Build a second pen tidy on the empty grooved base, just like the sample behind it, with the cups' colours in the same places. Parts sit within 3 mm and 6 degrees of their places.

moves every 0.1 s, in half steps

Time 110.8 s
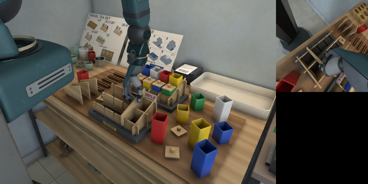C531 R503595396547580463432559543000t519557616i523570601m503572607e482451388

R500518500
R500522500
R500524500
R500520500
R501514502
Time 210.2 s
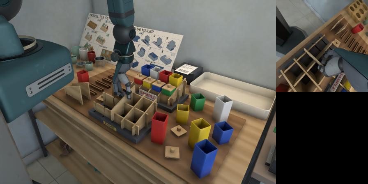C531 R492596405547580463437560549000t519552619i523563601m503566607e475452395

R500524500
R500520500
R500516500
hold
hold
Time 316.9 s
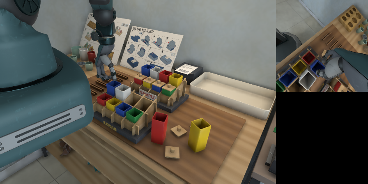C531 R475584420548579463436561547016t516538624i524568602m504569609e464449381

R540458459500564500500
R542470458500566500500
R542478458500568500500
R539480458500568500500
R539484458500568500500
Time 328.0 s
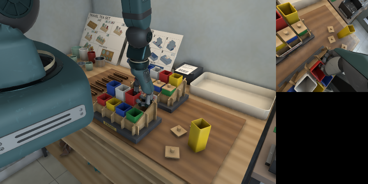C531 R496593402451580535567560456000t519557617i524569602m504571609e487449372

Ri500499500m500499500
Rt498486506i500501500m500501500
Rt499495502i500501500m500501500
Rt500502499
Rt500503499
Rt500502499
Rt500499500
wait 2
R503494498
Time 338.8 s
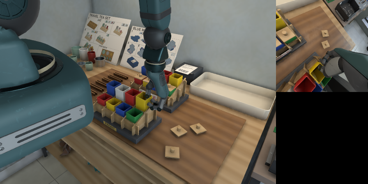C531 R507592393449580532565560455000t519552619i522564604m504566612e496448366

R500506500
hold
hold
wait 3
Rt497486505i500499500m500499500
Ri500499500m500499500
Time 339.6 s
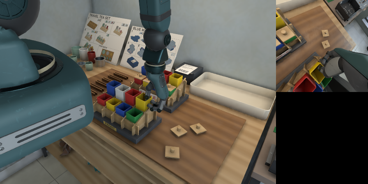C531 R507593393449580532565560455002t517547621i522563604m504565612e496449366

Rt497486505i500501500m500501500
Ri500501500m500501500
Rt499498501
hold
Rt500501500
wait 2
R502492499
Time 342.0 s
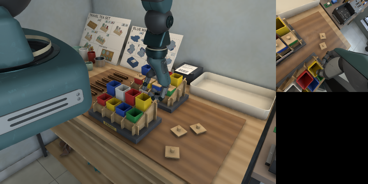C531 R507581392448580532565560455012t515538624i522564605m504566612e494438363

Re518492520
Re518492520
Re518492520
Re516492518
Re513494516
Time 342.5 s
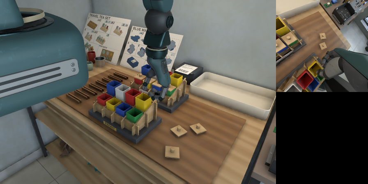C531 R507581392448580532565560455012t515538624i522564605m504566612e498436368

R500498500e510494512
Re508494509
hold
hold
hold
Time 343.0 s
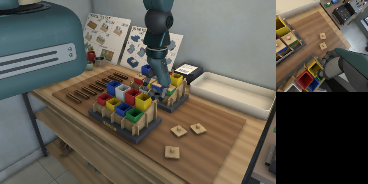C531 R507581392449580532565560455012t515538624i522564605m504566612e500436370

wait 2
Rt500499500i500500501
Rt499492502i499505509m500496497
Rt499476503i497519519m500487489
Rt500461501i495534518m501481476
Rt501460497i495533508m502484473
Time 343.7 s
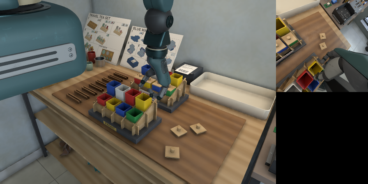C531 R507581392449580532565560455039t514515628i519586625m505553599e500436370

Rt501473496i496519499m501491477
Ri498507498
Rm500499494
Rt500498499
hold
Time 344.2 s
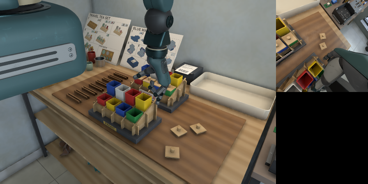C531 R507581392449580532565560455071t515489623i515604624m506544575e500435370

R501498497502498499500t500508501i500495501
R507494486507484496500t500517501i500487501
R515492471511468488500t500516501i500488500
R521500455516452480500t500513500i500492499
R524512446516442473500t500514500i500491499
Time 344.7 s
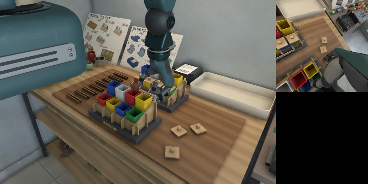C531 R510580387449582527578557474046t515506624i515590625m506544575e503434366

R528522444512436468500t500515500i500487500
R528528444508436464500t500513500i500487500
R529532443504438462500t500509500i500488500
R529534443499440458500t500499500i500497500m500500499
R529538443495442456500t501511498i501486498m500500497
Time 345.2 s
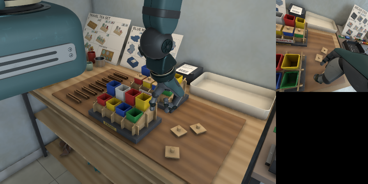C531 R518588371468595507592529527022t515522624i515573625m506544575e514442360

R528542444489444454500t500502500i500496500m501500500
R528546444485446452500t499502500i499497500m500500501
R527552446481450453500t500509498i501491498m500500499
R520554461483464463500t500499500i499500500m500500501
R512552478490478478500t501507499i501494499m500500499
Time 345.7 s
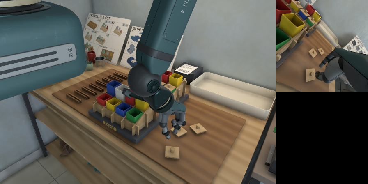C531 R526600358508599488577502564008t515530623i516563624m506544573e526463356

R505534490495492489500t500495501i499505501m500500501
hold
R502502499500500500500i499505501
R500500500
hold
hold
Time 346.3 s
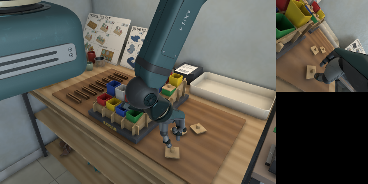C531 R527605356513598486574500567015t515526624i515568625m506544574e527469355

R500500500
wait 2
R500514500
R500528500
R498532501
R500526500
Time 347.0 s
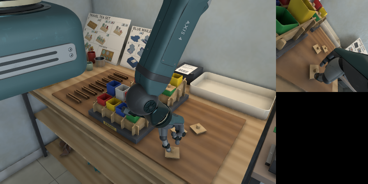C531 R527610357513598486574500567015t515526624i515568625m506544574e527474356

R500520500
R500514500
R500508500
hold
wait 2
Rt500504500i500495500
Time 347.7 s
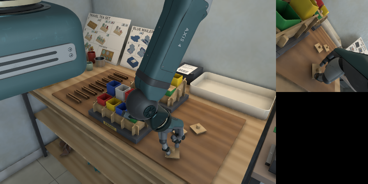C531 R527613356513598486574500567015t515526624i515568625m506544574e527477356

hold
Rt500504500i500495500
Rt499503500i500495500
Rt500503500i501495500
Rt500503500i501495500
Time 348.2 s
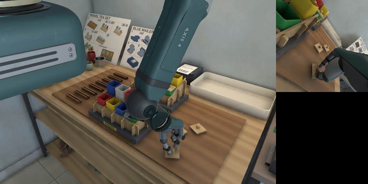C531 R527613356513598486574500567006t515531624i516560626m506544574e527477356

Rt500503500i501495500
Rt500503500
Rt500501500i500497499
Rt501505498i501494497m500500498
Rt501507498i501492497m500500497
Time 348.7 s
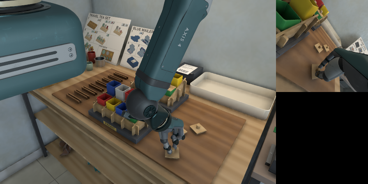C531 R527613356513598486574500567003t515532624i516557625m506544574e527477356

Rt501508498m500500497
Rm500500497
Rm500500497
Rm500500497
hold
Rm500500497
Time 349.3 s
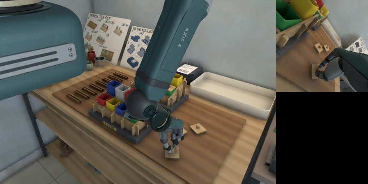C531 R527613356513598486574500567003t515533624i516557625m506544568e527477356

R500492500
R500478500
R500464500m500500497
R499454498
R500460500
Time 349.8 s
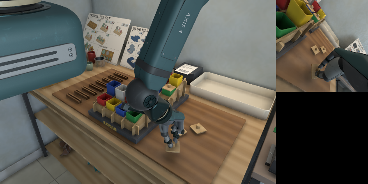C531 R527605356513598486574500567003t515533624i516557625m507544564e527470355

R500480500
hold
R500500500
hold
R495488503500498500500
R488466508498494501500
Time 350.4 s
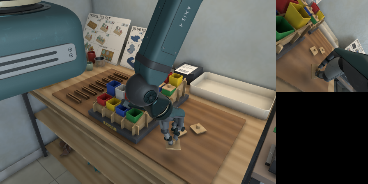C531 R527603357513598486574500567003t515533624i516557625m507544564e526467356

R472448523497486499500
R451440542499478498500
R432440557500470500500
R421444566500464500500
R416448572500460500500
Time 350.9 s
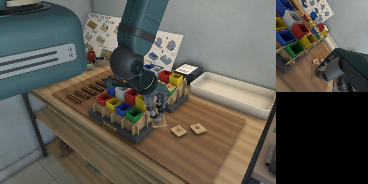C531 R513588368516598488557500582003t515533624i516557625m507544564e514452367

R411454575500460500500
R410458578499458503500
R408464579498458501500
R405470581500458500500
R403478582500458500500
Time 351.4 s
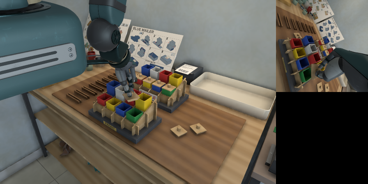C531 R491577387520598494523501597003t515533624i516557625m507544564e488439381

R402488583500456500500
R402500583499456498500
R408522575499462498500
R423546562499468498500
R446562542501478497500
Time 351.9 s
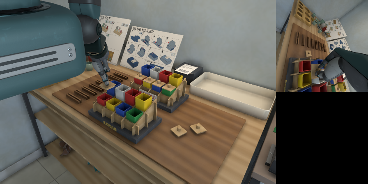C531 R469580407523597500488503599003t515533624i516557625m507544564e466440389

R471562521
R487546506
R496522501
hold
R500500500500500500500
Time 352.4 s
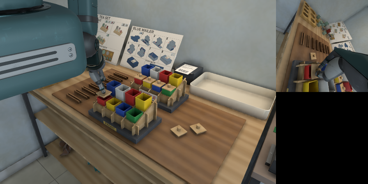C531 R466590410524597502484502599003t515533624i516557625m507544564e464450394

hold
hold
R501500502
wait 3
R500504500
R500510500503500501500
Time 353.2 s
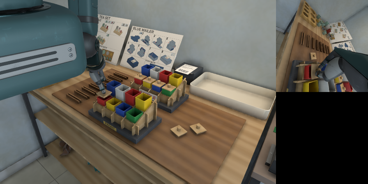C531 R466590410524597502484502599003t515533624i516557625m507544564e464450394

R500514500
R500514500
R502514499500500500500
R502512499
R502508499
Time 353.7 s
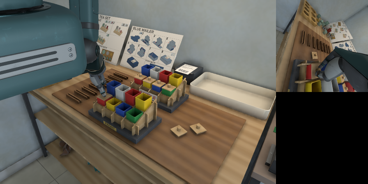C531 R466594410524597503484501599003t515533624i516557625m507544564e464454396

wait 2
Rt500507498i501494498m500501499
Rt500505499i501496499m500501500
Rt500504499m500500502
Rt500503499i500497499m500499503
Ri500497499m500499503
Rt500503499m500500503
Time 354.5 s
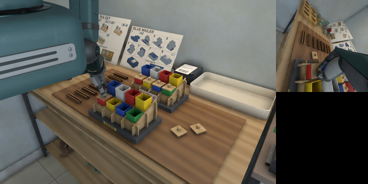C531 R466594410524597503484501599003t515532624i516557625m507544566e464455396

Rt500502500i500498500m500500502
Rt500501500i500499500m500500499
R500498500t500499500i500501500
Rt500497500i500503500
Rt500497500i500504500
Ri499504500
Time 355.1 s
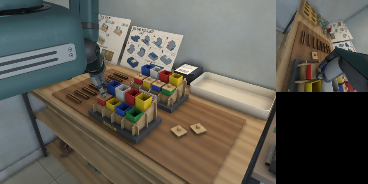C531 R466594410524597503484501599008t515529624i516561626m507544566e464454396

Rt501500500i499504500m500499503
Rt500501500m500498504
R502492499m500498504
R500482500m500499503
R497466507500498500500
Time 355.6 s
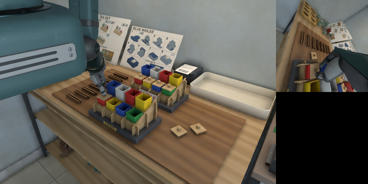C531 R466591410524597502484501599008t515530624i515564626m507542571e464453395

R494452520501494497500m500500502
R485456553503484493500m500501502
R474472581505476490500
R470508596506472487500
R469544592506474487500m499501501
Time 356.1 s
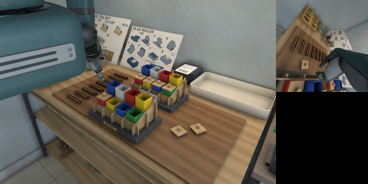C531 R462585426530595509469500595009t515530624i515564626m507542573e459445393

R476574566505480490500
R485586539503488493500
R491578515
R496558505
R497530499503500501500
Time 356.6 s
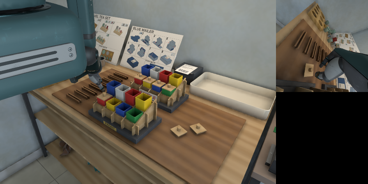C531 R459604436534593514460501592009t515530624i515564626m506543574e456465399

R499510498
hold
hold
Rt500495500i500504500
hold
hold
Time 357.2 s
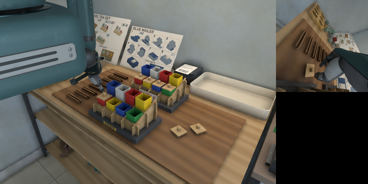C531 R459605436534593515460500592014t515527624i515567626m506543574e456466400

hold
hold
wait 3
R500516500
R500530500
R500532500499498498500
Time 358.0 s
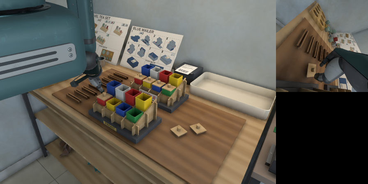C531 R459608436534593515460500592016t515525624i515568626m506543574e456469400

R500526500
R500520500500500500500
R500516500
hold
hold
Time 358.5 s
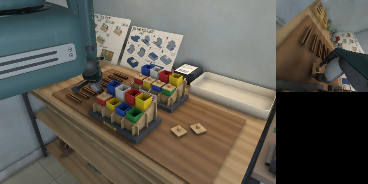C531 R459613436534593515459500591016t515525624i515568626m506543574e456474401

hold
Rt500506500i500494500
hold
Rt500506500i500493500
Rt500505500i500493500
Rt500504500i501493500
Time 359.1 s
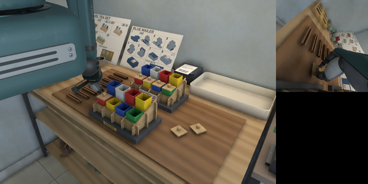C531 R459613436534593515459500591005t515532624i515560626m506543574e456474401

Rt500504500i501493500
Rt501502499i501495498
Rt501506498i501492497m500500498
Rt501509497i502491496m500500497
Ri501492497m500500497
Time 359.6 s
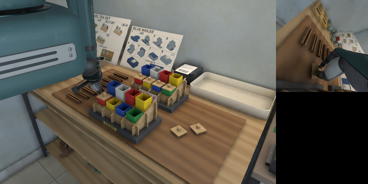C531 R459613436534593515459500591003t515532624i516557626m506543573e456474401

Rt501510497m500500497
Rt501509498m500500497
hold
Ri502491497m500500497
hold
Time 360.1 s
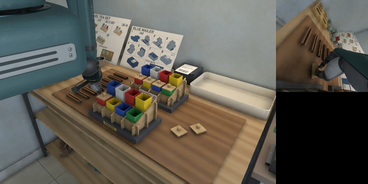C531 R459613436534593515459500591002t515533624i516557626m506544568e456474401

R500494500i501491497m500500497
R500484500
R500470500m500500497
R500460500
R502454499
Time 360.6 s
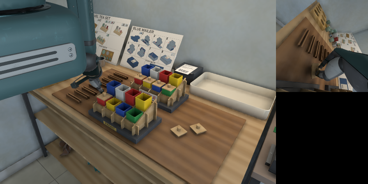C531 R459607436534593515459500591002t515533625i516557626m506544564e456469400

R502454499m500501499
R500466500
R500484500
hold
hold
